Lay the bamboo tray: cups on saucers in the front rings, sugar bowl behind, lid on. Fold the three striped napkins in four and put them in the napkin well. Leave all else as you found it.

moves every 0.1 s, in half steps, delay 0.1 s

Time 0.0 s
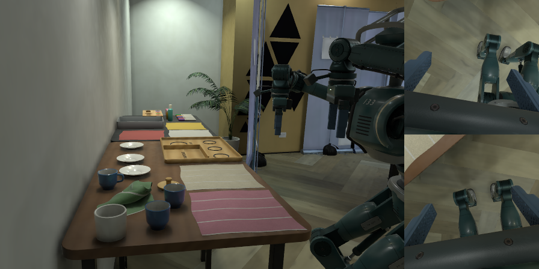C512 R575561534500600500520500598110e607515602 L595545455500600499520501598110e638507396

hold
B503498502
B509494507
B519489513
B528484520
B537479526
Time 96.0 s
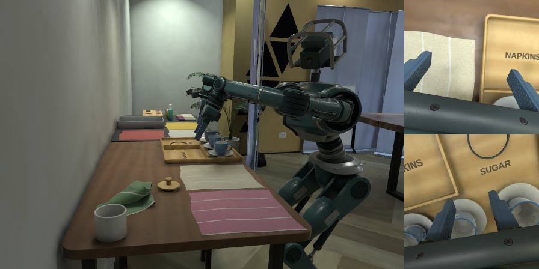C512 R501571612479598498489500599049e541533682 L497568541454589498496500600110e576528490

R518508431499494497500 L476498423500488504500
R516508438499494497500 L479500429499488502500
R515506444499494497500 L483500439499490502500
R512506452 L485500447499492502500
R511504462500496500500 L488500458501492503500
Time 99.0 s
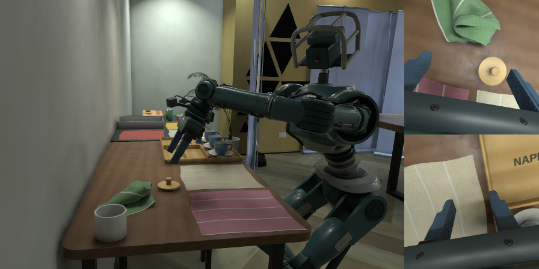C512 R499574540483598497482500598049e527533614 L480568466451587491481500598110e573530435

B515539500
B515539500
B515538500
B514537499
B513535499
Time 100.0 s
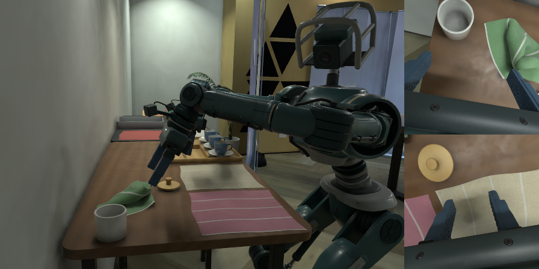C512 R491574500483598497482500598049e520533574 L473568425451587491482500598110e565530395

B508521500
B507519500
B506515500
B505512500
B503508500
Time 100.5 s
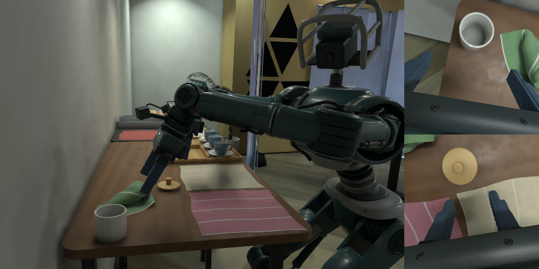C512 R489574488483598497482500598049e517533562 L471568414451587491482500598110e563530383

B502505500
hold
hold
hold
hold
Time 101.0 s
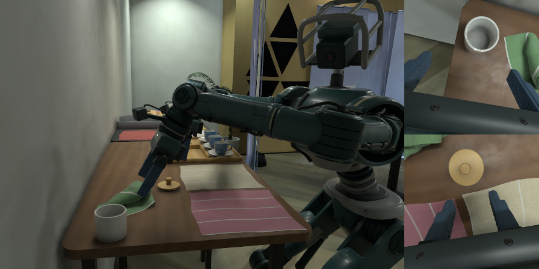C512 R488574486483598497482500598049e517533560 L470568411451587491482500598110e562530381

hold
R496506500500500500495 L493508500500500500495
R490514497 L486516501
R487520495 L480524502
R482522494 L476526502
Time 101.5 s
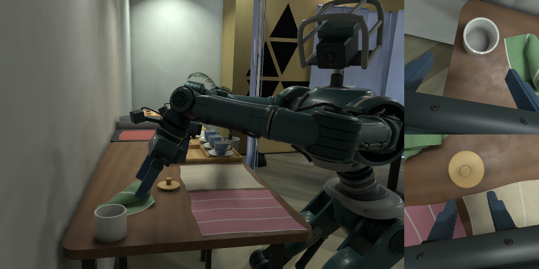C512 R487576485483598497482500598044e517534559 L468570412451587491482500598105e561531381

R480526495 L471530501
R481528493 L471532501
R481528493 L470534503
R480528495 L468536502
R481528496 L469534500
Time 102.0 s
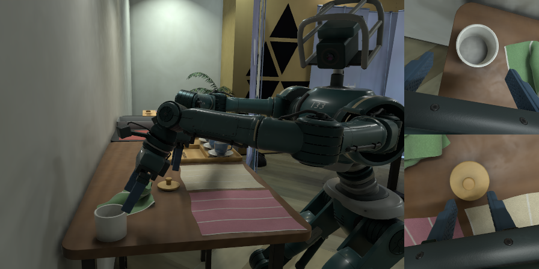C512 R482583484483598497482500598044e516537557 L460578412451587491482500598105e556534386

R484526495 L474534501
R487524495 L477528500
R490522497500498500500 L479526499
R494520499 L482524499
R496518500 L488524497
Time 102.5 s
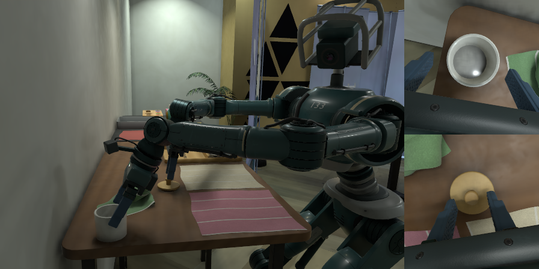C512 R478589482483599497482500598044e516540554 L454586412451587491482500598105e552538392

R496516500 L489522498
R497516498 L489522498
R498514499 L489520498
R497512501 L490518497
R497508501 L494512499
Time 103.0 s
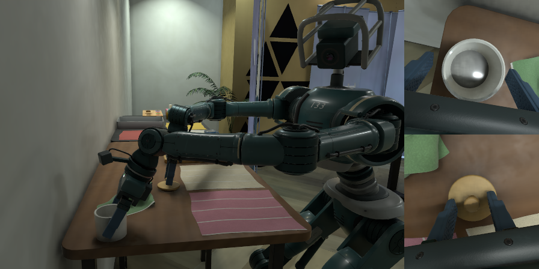C512 R478594482483599496481500598044e516542554 L451592412451587491482500598105e550541395

R500506500 L496508500
hold
R500502500
hold
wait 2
R500500500500500500460 L500500500500500500460
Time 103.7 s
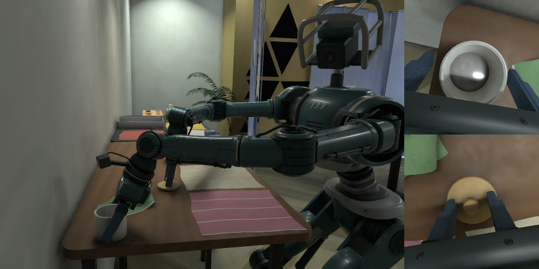C512 R477595482483598496482500598044e516543554 L450594411451587491482500598105e549542396

R500500500500500500460 L500500500500500500460
R500500500500500500460 L500500500500500500460
L500500500500500500460
L500500500500500500460
L500500500500500500460
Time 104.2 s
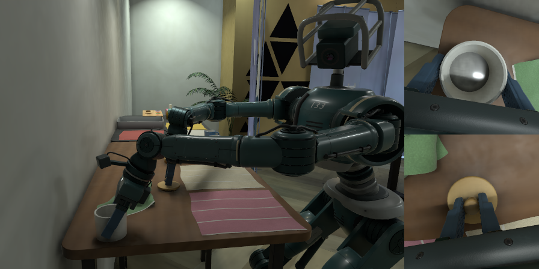C512 R477595482483598496482500598020e516543554 L450594411451587491482500598072e549542396

L500500500500500500490
L500500500500500500490
L500500500500500500490
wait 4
R501486503 L503488499
R501472505 L506474501
R499458509 L508458502
R501454510 L511452504
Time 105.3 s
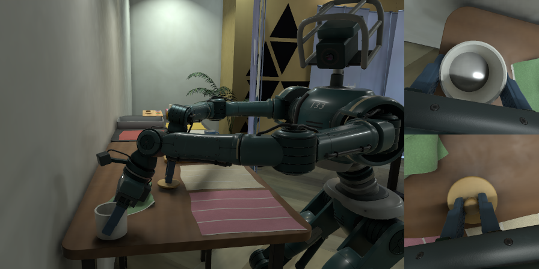C512 R477592483483598496482500598020e516542554 L450591411451587491482500598071e549541395

R502450513 L512450503
R502450513502500501500 L514454504
R501458514 L515462502
R501466517 L514472504
R501474522 L514480508499500502500
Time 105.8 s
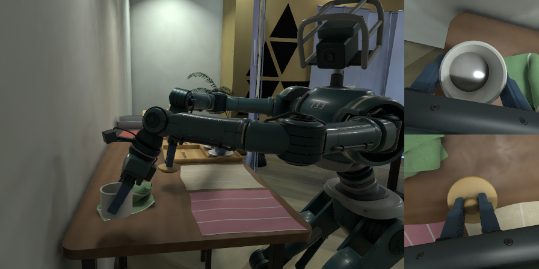C512 R478580486483598497481500598020e516536557 L454580412451587491482500598071e551536392

R502480524 L515488514
R503484530 L517492522500504500500
R501484538 L518492532501506498500
R501484545 L518492543500506500500
R503484550 L518492552500508500500
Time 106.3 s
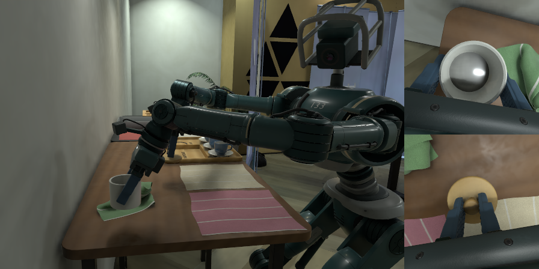C512 R478574494483598497482500598020e517533564 L458576417451587492484500599071e553534390

R502486555 L518494560500510500500
R502486559501498498500 L521494566500512500500
R503488562 L522494573500512500500
R502488567 L520494579500514500500
R501488568500498500500 L518494583500514500500
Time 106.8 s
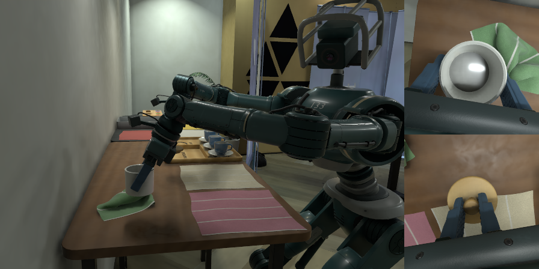C512 R478570509483599497481500598020e521532576 L463575433450586496493500600071e552533392

R503488569 L521494587500514500500
R503490569 L522494588500516500500
R502490571 L521496589500516500500
R502490571500498500500 L520496591500516500500
R503492569 L519496593500516500500
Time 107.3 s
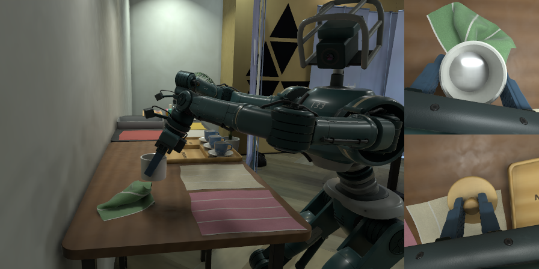C512 R478567527483598497480500598020e528533590 L469574457450586503507500600071e547531399

R501492568 L519496593502516501500
R502494564 L520496588502514501500
R503494562 L519496586500514500500
R503494558500498500500 L516496582500514500500
R502494552 L517496577500514500500
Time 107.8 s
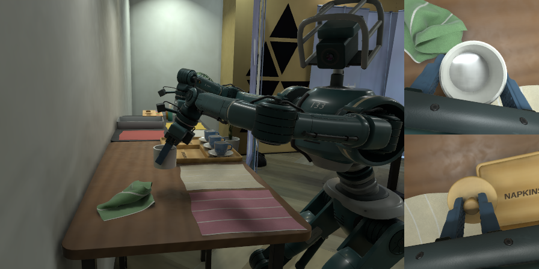C512 R479565545483598496479500598020e536534602 L474573481450586510521500598071e541530412

R500494547 L515498572500514500500
R501494542 L514498566500512500500
R502496536 L514498562500510500500
R501496529 L512498554500510500500
R501498522502498501500 L510498546502508501500
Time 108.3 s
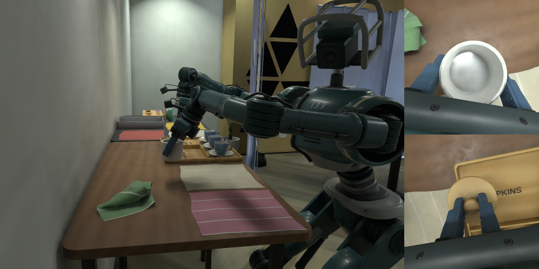C512 R479564557483598496478500598020e541534607 L478572500452586515532501595071e538530424

L507498535503506499500
R501500503500500500500 L506498525500504500500
L503498514
hold
L500500500
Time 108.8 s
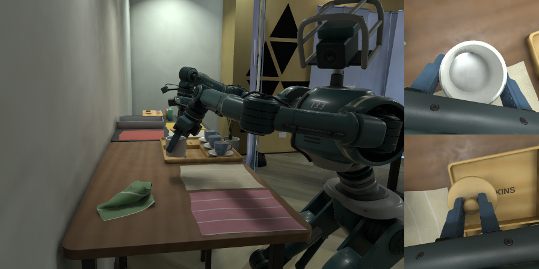C512 R479564560483598496477500597020e543534609 L480572508453586518536500593071e537529431

hold
hold
B500498500
B499496500
B499492499
R500498500 B499489499
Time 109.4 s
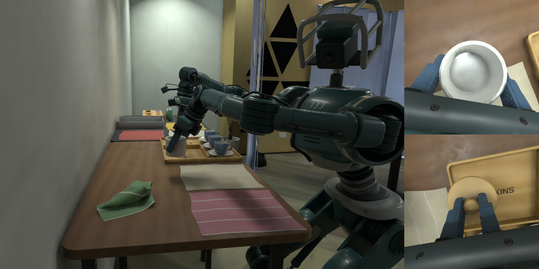C512 R479564561483598496477500597020e543534609 L480572510453586518536500593071e537529431

B498486499
B498484499
B497481499
B497478499
B497475498
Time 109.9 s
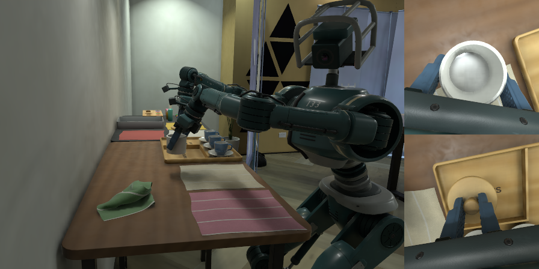C512 R479564570483598496478500597020e543534617 L479572519453586518537500593071e537529439

B497473498
B496471498
B495469498
B495467497
B496465497
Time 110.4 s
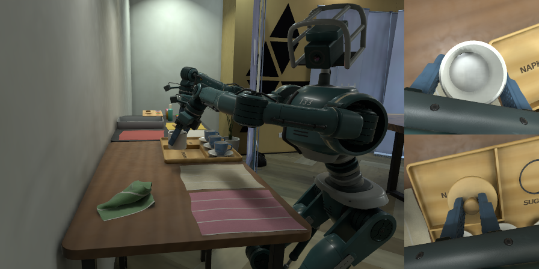C512 R479564587483598496478500598020e543534633 L479572535453586519538500593071e536529455

B496463498
B495463498
B494462497
B494461497
B495460497
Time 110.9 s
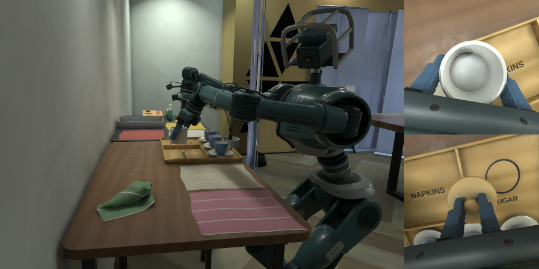C512 R479564609483598497479500598020e543534654 L478572557453586519539500592071e534529476

B495459498
B495459497
B495460497
B495461497
B495461498
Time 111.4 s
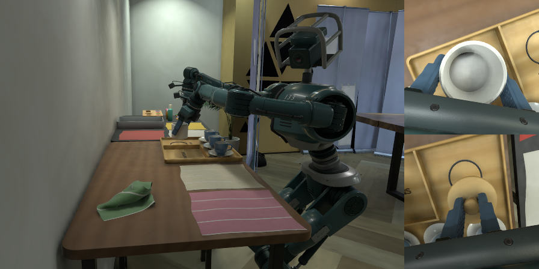C512 R479564632483598497480500598020e544534676 L478572580453586520539500592071e533529498

B495463498
B495464497
B495465497
B495466498
B496468498
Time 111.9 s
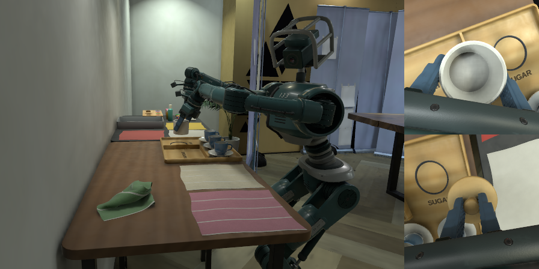C512 R479564653483598497481500598020e545534697 L478572601454586520540500592071e532529519

B496470498
B496473498
B497476498
B497478498
B498480499
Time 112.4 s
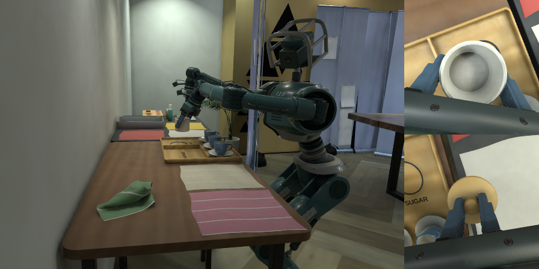C512 R479564669482598497482500598020e546534713 L478572617454586520541500591071e532529535

B498483499
B498486499
B498489499
B499492500
B500495500
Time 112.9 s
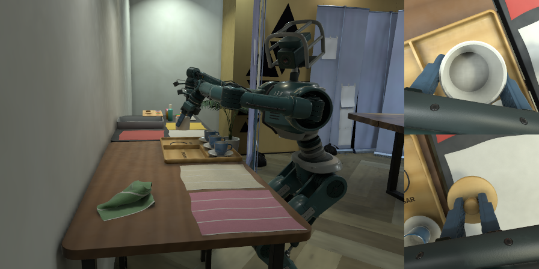C512 R480564677482598497482500598020e546534722 L478572626454586520541500591071e532529544

hold
hold
L500500500
L497506501
L495512501
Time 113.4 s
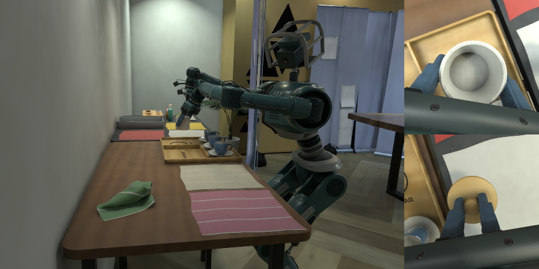C512 R480564678482598497482500598020e546534723 L478572626454586521541500591071e531529546

L493518503
L492520502
L489524503
L487526502
L489526503
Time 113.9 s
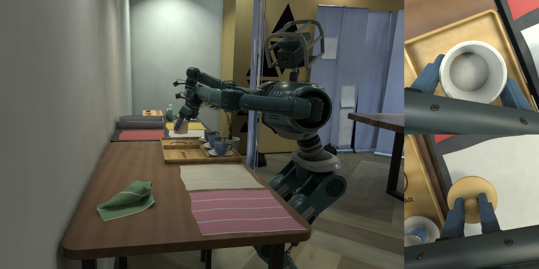C512 R480564678482598497482500598020e546534723 L475578627454586521541500591071e531532547

L489526503
L492526502
L492526502
L495522501
L497518501
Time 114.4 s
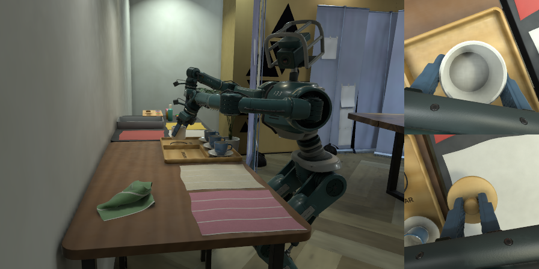C512 R480564678482598497482500598020e546534723 L473585628454586521541500591071e531536549

L500516500
L500514500501500498500
L500512500
L498508499500500500500
hold
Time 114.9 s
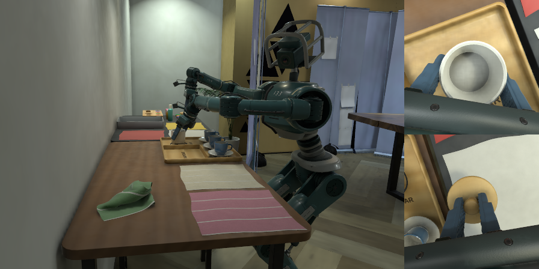C512 R480564678482598497482500598020e546534723 L472589628455587521541500591071e531538549

L500500500
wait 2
L500500500
L502502501
L502504501
L500506500
L500506500
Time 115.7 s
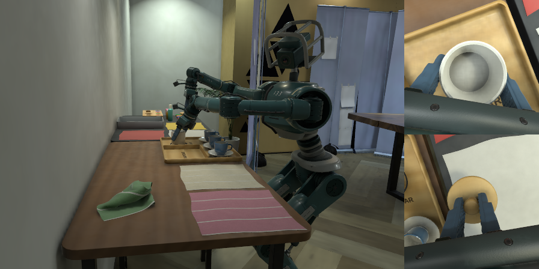C512 R480564678482598497482500598020e546534723 L473590628454587521541500591071e531539549

L500506500
L500504500
L500504500
L500504500
L500506500
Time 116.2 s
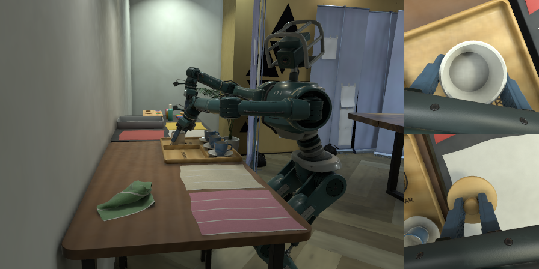C512 R480564678482598497482500598020e546534723 L472592628454587521541500591071e531540549

L500506500
L500500500
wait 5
L500500500500500500528
hold
hold
hold
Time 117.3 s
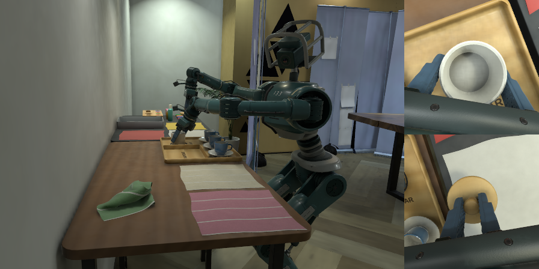C512 R480564678482598497482500598020e546534723 L472592628454586521541500591080e531540549

hold
hold
hold
hold
L503490499
L505480499
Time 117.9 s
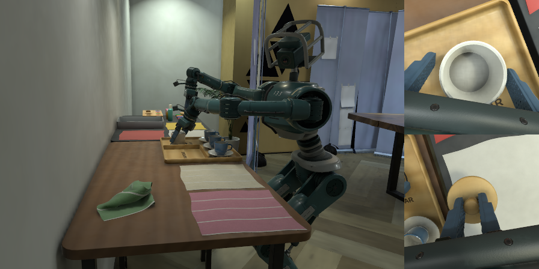C512 R480564678482598497482500598020e546534723 L472592628454586521541500591099e531540549

L508470498
L511466497498500499500
L512462495
L512460495
L511460493
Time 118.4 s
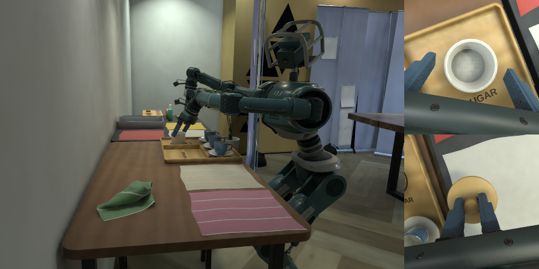C512 R480564678482598497482500598020e546534723 L475583627455587520541500591099e531536548

L512460491
L517460482499498497500
L520458470497494493500
L524458456497490489500
L527460444497488486500
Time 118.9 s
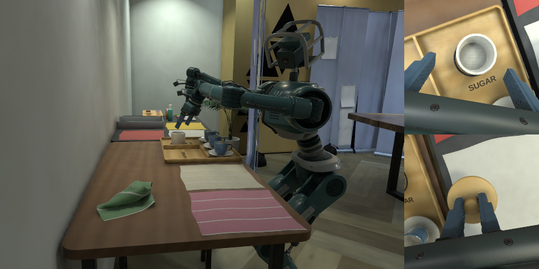C512 R480564678482598497482500598020e546534723 L479572622456588518539500592099e532529543

R499500495 L527468435495488485500
R498500487 L526476432493486484460
R499502478 L526490429495484485460
R498504468 L527498423496484484460
R497506459 L528502417499482483460
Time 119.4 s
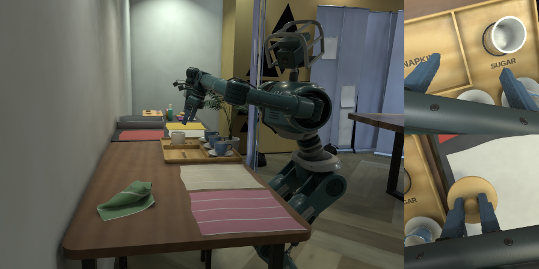C512 R479564675482598497483500598020e545534722 L487566604467594509526500597083e534524532

R495506453 L530500411499480483466
R496506449 L531502405497478482500
R495506446 L529502403498478480500
R496506444 L530500402498476480500
R495506441 L530500402498476480500
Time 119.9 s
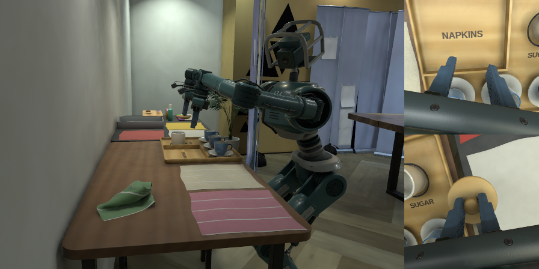C512 R478566661483598497482500598020e538534716 L495566579481598503507498600044e540525515

R496506444498498499500 L527500407499478483500
R496506449 L525500415500480484500
R494504455 L523500425499482486500
R496504460 L521500433498482487500
R498504468 L515500448499486490500
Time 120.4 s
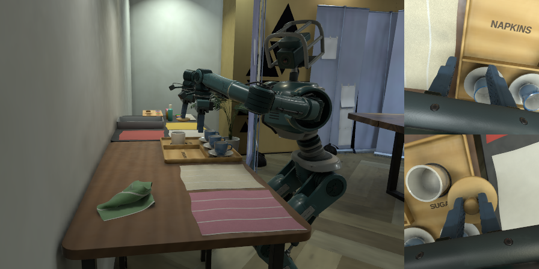C512 R477567648483599497482500598020e531534708 L502566556496600500487499599044e549527500

R499502478 L511500462500492493500
R500500488 L507500481500496496500
hold
R500500500
hold
R498500499
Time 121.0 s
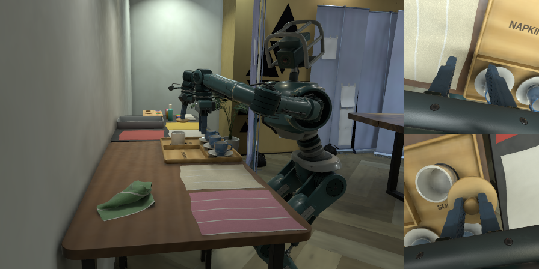C512 R477568644483599496481500598020e529534705 L504566550500600500481500598044e553528495

R496502491
R495504481
R492506470
R492508463
R491508460502500501500
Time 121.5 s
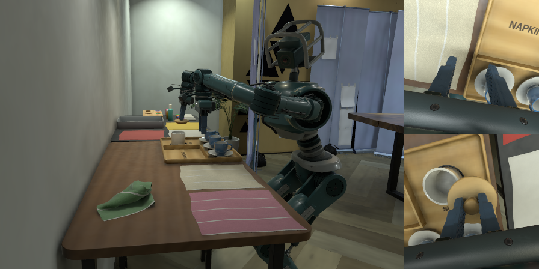C512 R476569639483599496482500598020e527534702 L504566550500600500481500598044e553528495

R490508459
R490508459
R492510463
R494510471
R494510478
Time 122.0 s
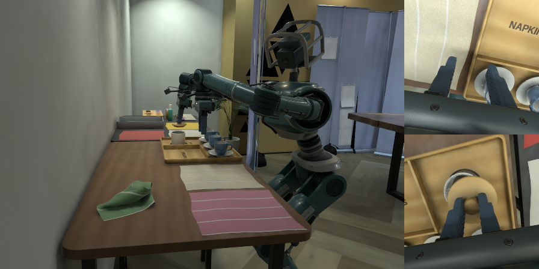C512 R474571628483599497482499598020e523534693 L504566550500600500481500598044e553528495

R497510486
R498512492
R499514495
R499514497
R499512497
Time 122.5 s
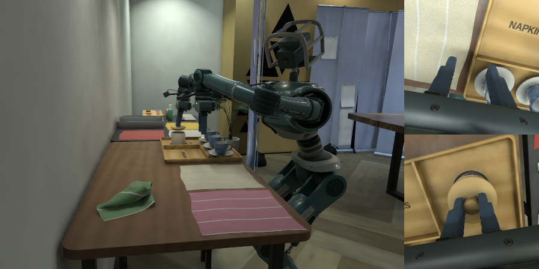C512 R473574625483598497482500598020e521536690 L504566550500600500481500598044e553528495

R499510497
hold
hold
hold
R502500501
R501504503
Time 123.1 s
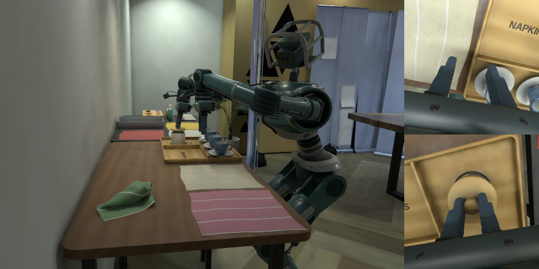C512 R473576625483598497481500598020e521537690 L504566550500600500481500598044e553528495

R501506503
R500506500
R501504498
R500504500
R500506500
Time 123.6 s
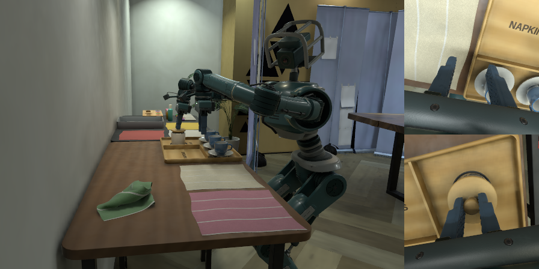C512 R473577625483598497482500598020e521537690 L504566550500600500481500598044e553528495

R500506500
R500506500
R500504500
R500504500
R500506500
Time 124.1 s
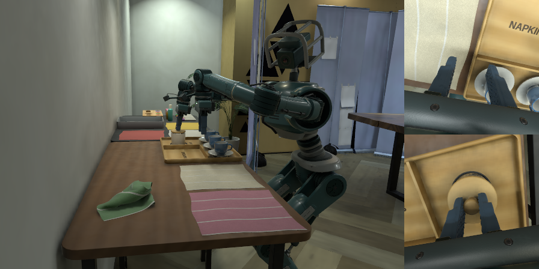C512 R473579625483598497482500598020e521538690 L504566550500600500481500598044e553528495

R500506500
R500506500
R500506500
R500506500
R500508500
R500500500500500500500
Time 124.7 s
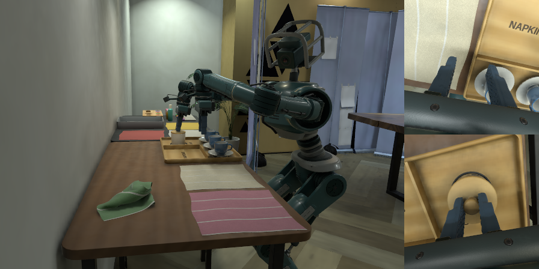C512 R473580625482598497482500598020e522539691 L504566550500600500481500598044e553528495

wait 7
R500502500
hold
R500504500
hold
R500506500
hold
hold
R500508500
hold
R500510500
R500510500499500497500
R500512500
hold
R500500500500500500500
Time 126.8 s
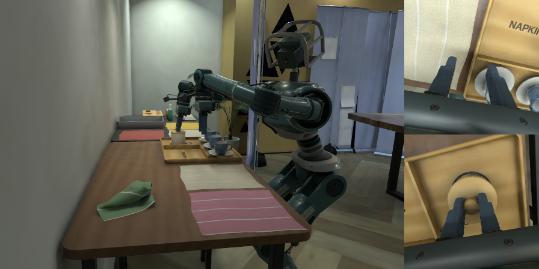C512 R473580625483598496482500598020e522539691 L504566550500600500481500598044e553528495

hold
hold
hold
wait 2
R500500500500500500526
hold
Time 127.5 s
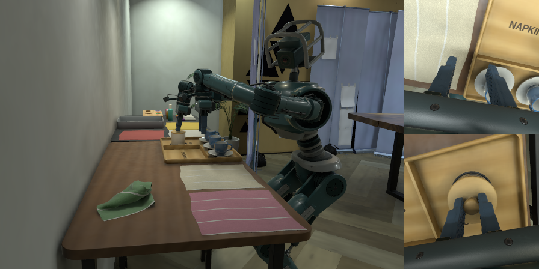C512 R473580625483598496482500598021e522539691 L504566550500600500481500598044e553528495

hold
hold
hold
hold
R500492500 L500500500500500500503
R503482499
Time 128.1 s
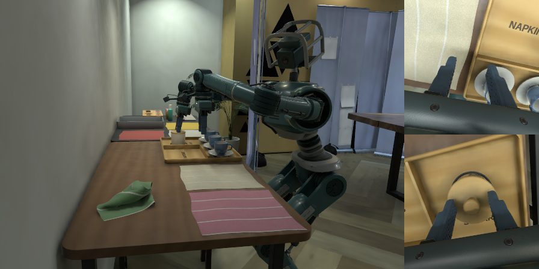C512 R473580625483598496482500598046e522539691 L504566550500600500481500598044e553528495

R504472500
R504468500
R504464500
R504468500
R506474501 L502500501500498500500
